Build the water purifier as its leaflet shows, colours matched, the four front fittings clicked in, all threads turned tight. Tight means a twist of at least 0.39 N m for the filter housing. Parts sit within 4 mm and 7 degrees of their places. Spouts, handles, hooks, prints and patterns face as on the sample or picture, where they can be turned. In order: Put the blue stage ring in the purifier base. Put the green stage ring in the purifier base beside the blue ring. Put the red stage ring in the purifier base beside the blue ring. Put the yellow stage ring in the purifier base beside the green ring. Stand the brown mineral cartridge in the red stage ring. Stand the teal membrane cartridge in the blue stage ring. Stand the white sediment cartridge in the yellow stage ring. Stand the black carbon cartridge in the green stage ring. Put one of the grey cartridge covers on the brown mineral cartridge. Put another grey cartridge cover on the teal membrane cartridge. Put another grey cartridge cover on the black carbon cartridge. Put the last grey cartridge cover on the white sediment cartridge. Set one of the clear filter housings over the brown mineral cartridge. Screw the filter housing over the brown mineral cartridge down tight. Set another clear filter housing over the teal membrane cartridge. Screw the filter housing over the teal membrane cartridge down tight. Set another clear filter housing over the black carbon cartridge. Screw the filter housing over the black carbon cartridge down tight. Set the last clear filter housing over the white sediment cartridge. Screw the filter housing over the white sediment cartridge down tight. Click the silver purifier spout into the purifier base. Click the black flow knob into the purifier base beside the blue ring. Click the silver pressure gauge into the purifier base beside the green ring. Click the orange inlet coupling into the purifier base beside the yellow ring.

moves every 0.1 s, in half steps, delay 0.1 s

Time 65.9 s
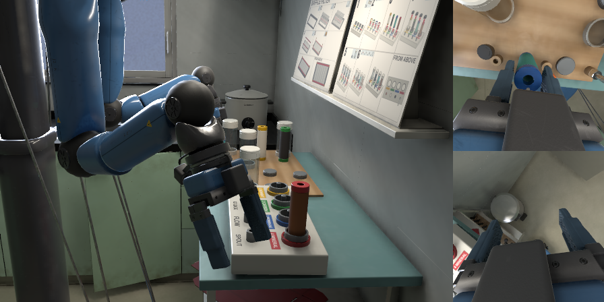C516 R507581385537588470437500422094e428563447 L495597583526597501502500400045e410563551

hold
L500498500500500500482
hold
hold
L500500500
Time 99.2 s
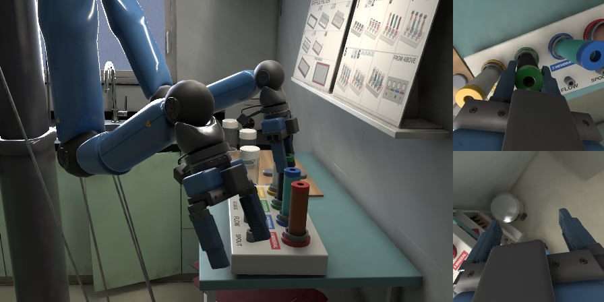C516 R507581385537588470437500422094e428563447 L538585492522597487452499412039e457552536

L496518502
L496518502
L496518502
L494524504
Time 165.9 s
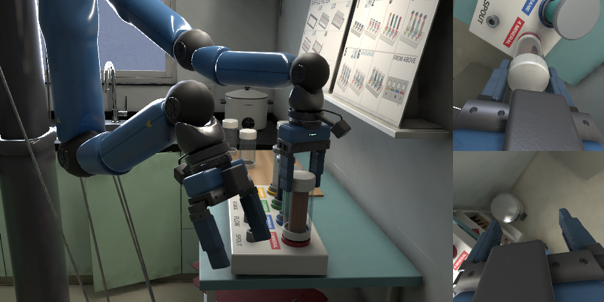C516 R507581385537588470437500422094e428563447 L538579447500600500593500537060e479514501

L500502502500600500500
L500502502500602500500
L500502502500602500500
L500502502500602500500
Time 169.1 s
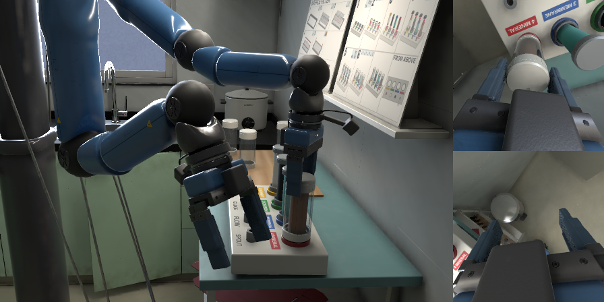C516 R507581385537588470437500422094e428563447 L538580448500600500551500586067e479514501

hold
hold
L500500500500478500500
L500500500500452500500
L500498500500428500500
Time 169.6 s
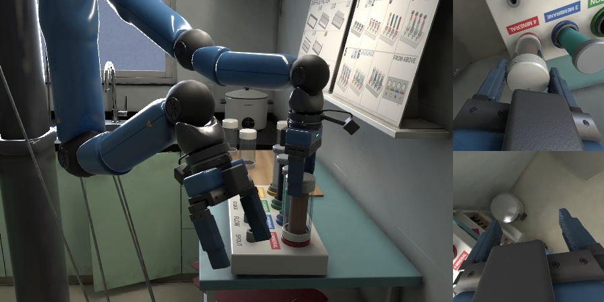C516 R507581385537588470437500422094e428563447 L538580448500600500540500592067e479514501

L498498500500408500500
L498500500500400500500
L500500500500398500500
L500500500500398500500
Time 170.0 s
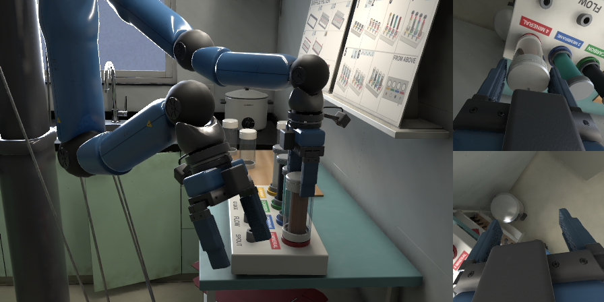C516 R507581385537588470437500422094e428563447 L538580448500600500472500596067e479514501

L500500500500398500500
L498500500500398500500
L500498500500398500500
L500500502500398500500
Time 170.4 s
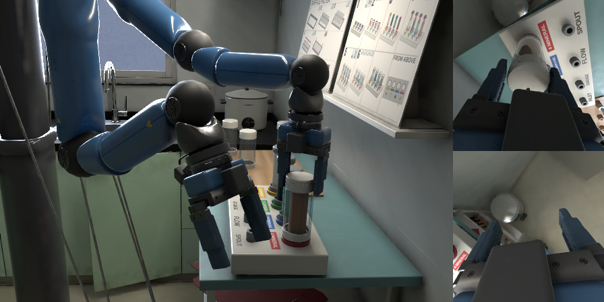C516 R507581385537588470437500422094e428563447 L538580447500600500412500548067e479515501

L500500502500400500500
L498500500500398502500
L498500500500398502500
L500498500500398500500
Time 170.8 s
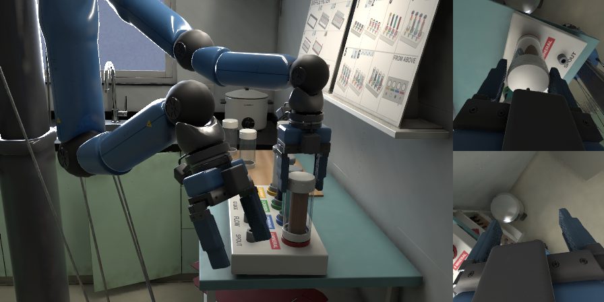C516 R507581385537588470437500422094e428563447 L538580448500600500404500472067e479514501

L500498500500398500500
L500500500500400500500
L500500500500400500500
L500498500500398500500
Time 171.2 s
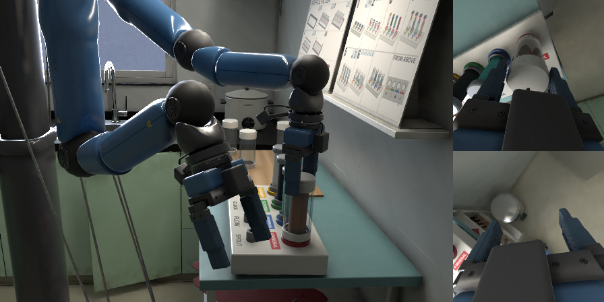C516 R507581385537588470437500422094e428563447 L538580448500600500451500413067e479514501

L500498500500398500500
L500500500500398500500
L500500500500398500500
L498498500500398500500
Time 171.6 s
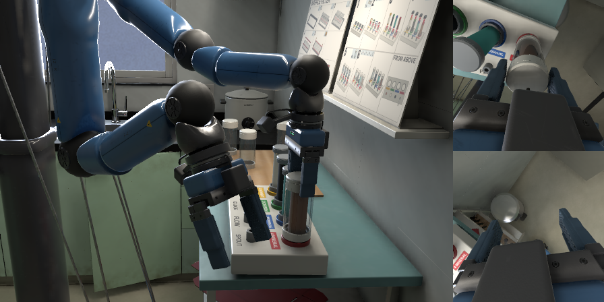C516 R507581385537588470437500422094e428563447 L538580448500600500527500404067e479514501

L498498500500398500500
L500500500500398500500
L500500500500398500500
L500500500500398500500
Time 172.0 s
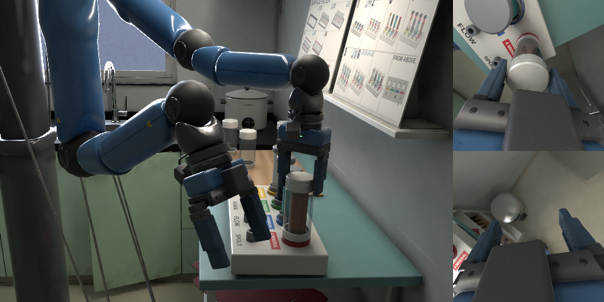C516 R507581385537588470437500422094e428563447 L538580448500600500587500451067e479514501

L500500500500398500500
L500498500500398500500
L500498502500402500484
L500500502500420500500
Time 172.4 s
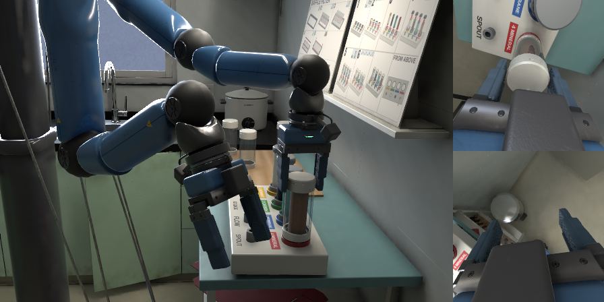C516 R507581385537588470437500422094e428563447 L538580447500600500597500526067e480514501

L498500500500444500500
L500500500500470500500
L500500500
hold
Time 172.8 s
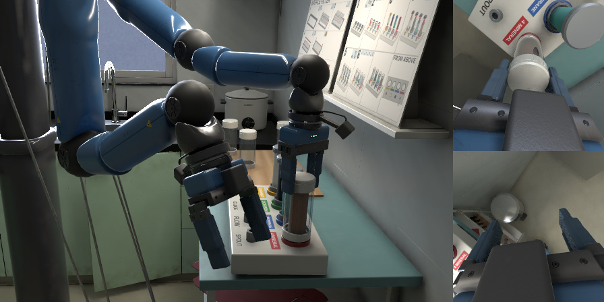C516 R507581385537588470437500422094e428563447 L538580448500600500581500558060e479514501

hold
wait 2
L500500500500522500500
L500500500500546500500
L500500500500570498500
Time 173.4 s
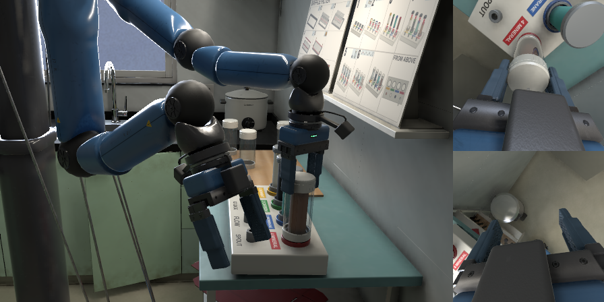C516 R507581385537588470437500422094e428563447 L538580448500600500585500552060e479514501

L500500500500592498500
L500500500500600500500
L500500500500600500500
L500500500500600500500
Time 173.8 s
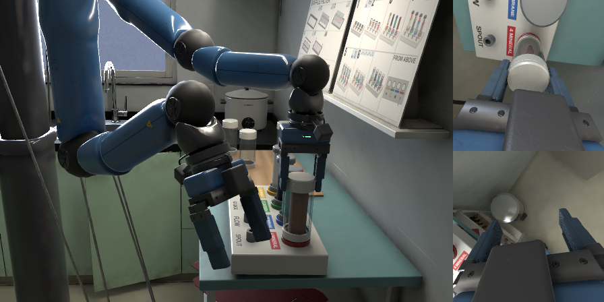C516 R507581385537588470437500422094e428563447 L538580448500600500600500491060e479514501

L500500500500602500500
L500500500500602500500
L500500500500602500500
L500500500498602500500
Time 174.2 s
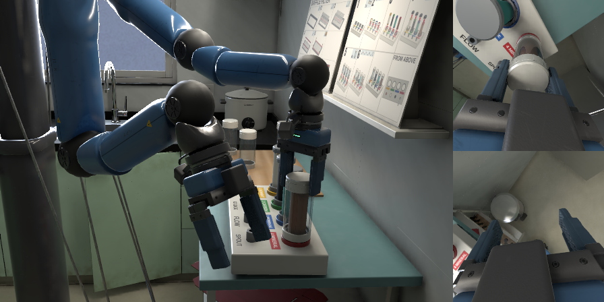C516 R507581385537588470437500422094e428563447 L538580448500600500565500424060e479514501

L500500500498602500500
L500500500498602500500
L500500500500600500500
L500500500500600500500
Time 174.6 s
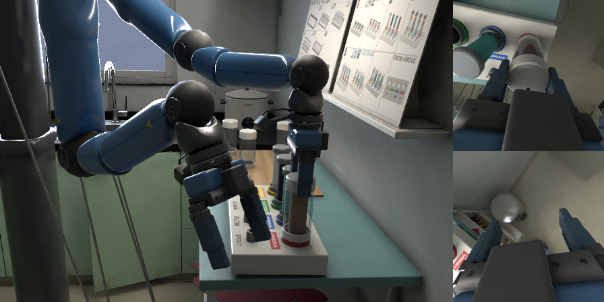C516 R507581385537588470437500422094e428563447 L538581448500600500492500400060e479514501

L500500500500602500500
L500500500500602500500
L500500500500598502500
L500500500500580502500
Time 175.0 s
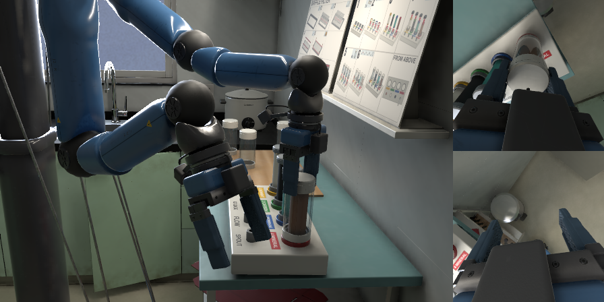C516 R507581385537588470437500422094e428563447 L538581448500600500425500434060e479515501

L500500500500558502500
L500500500500540502500
L500500500500530502500
L500500500500524502500
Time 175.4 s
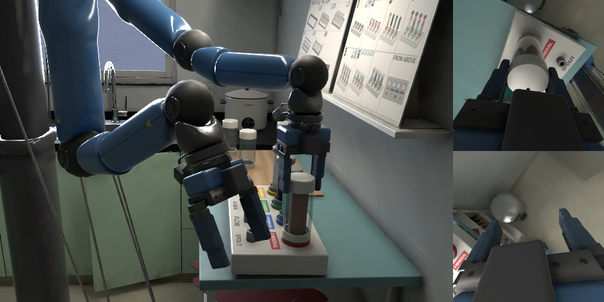C516 R507581385537588470437500422094e428563447 L538581448500600500403500477060e479514501

L500500500500522502500
L500500500500524502500
L500500500500524502500
L500500500500524502500
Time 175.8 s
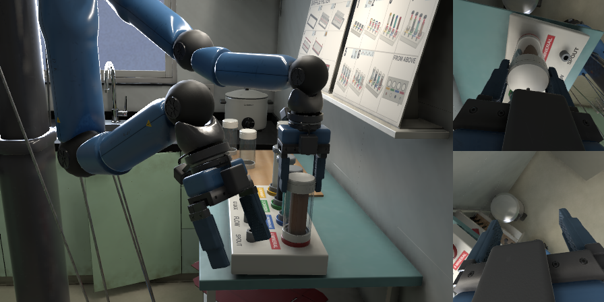C516 R507581385537588470437500422094e428563447 L538581448500600500400500495060e479515501

L500500500500522502500
L500500500500522500500
L500500500500524500500
L500500500500524500500
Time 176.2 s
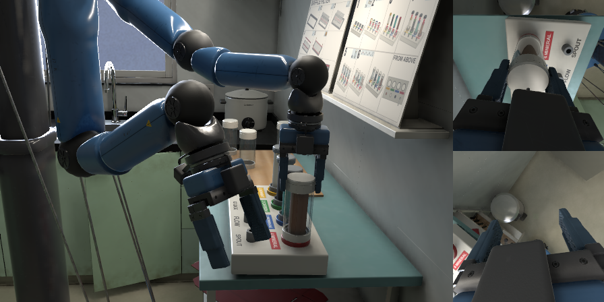C516 R507581385537588470437500422094e428563447 L538581448500600500401500513060e479515501

L500500500500524500500
L500500500500524500500
L500500500500522500500
L500500500500522500500
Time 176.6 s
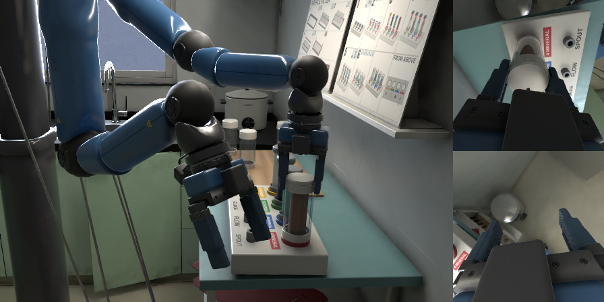C516 R507581385537588470437500422094e428563447 L538581448500600500405500532060e479515501

L500500500500524500500
L500500500500524500500
L500500500500524500500
L500500500500524500500
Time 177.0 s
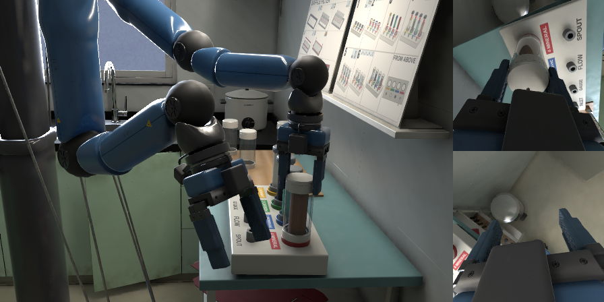C516 R507581385537588470437500422094e428563447 L538581448500600500412500548060e479515501

L500500500500524500500
L500500500500494500500
hold
hold
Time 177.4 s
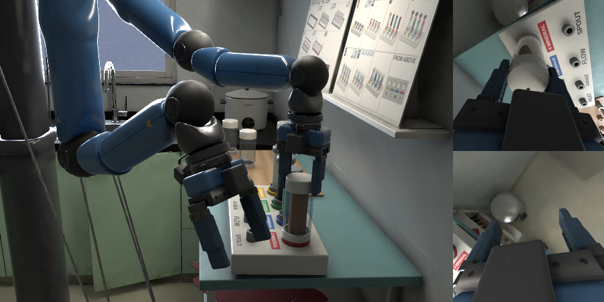C516 R507581385537588470437500422094e428563447 L538581448500600500417500556060e479515501

hold
hold
L500500500500500500500
L500500500500506500500
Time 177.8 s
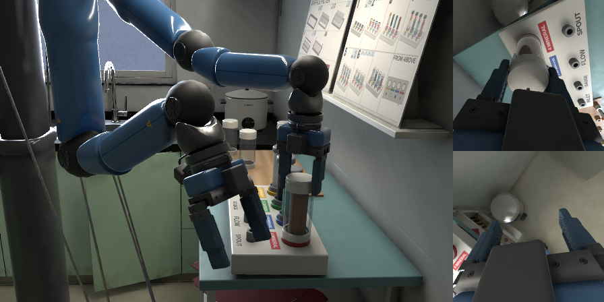C516 R507581385537588470437500422094e428563447 L538581448500600500416500554060e479515501

hold
L500500500500508500500
hold
hold
L500500500500500500500
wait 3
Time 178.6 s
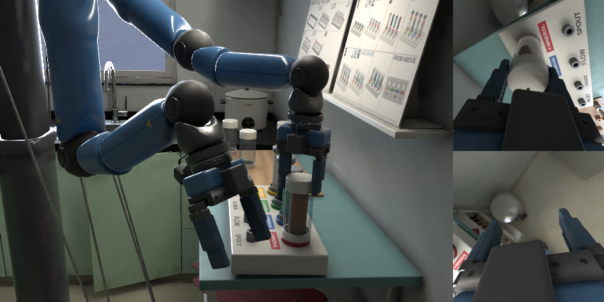C516 R507581385537588470437500422094e428563447 L538581448500600500416500555060e479514501

L500500500500500500510
L500500500500500500507
hold
hold
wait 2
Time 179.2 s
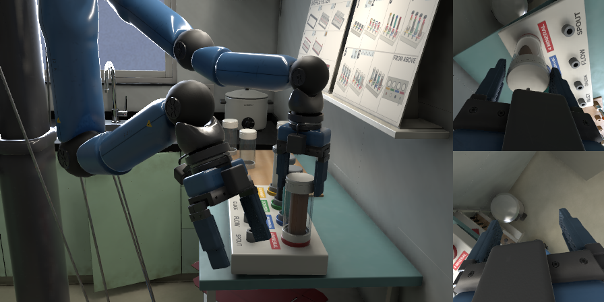C516 R507581385537588470437500422094e428563447 L538581448500600500416500555070e479514501

hold
L500498500500488500500
L500498500500466500500
L500496500500436500500
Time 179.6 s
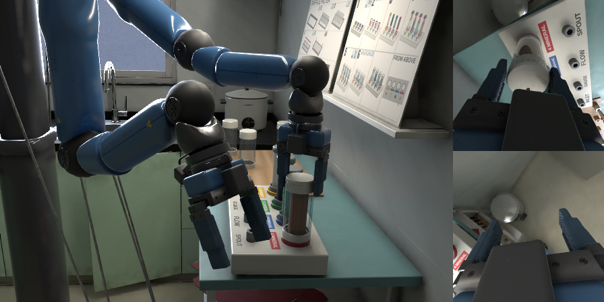C516 R507581385537588470437500422094e428563447 L538581448500600500414500552067e479514501

L498496500500414500500
L498496500500420500500
L500498500500438500500
L500498500500464500500
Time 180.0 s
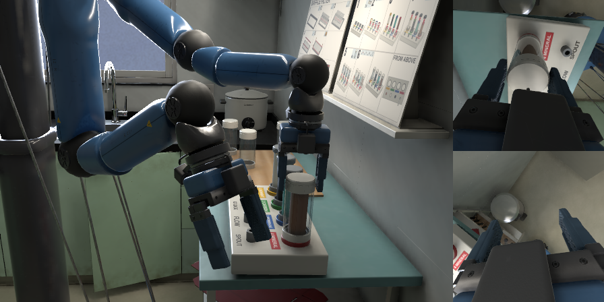C516 R507581385537588470437500422094e428563447 L538580448500600500400500499067e479514501

hold
L500500500
hold
hold
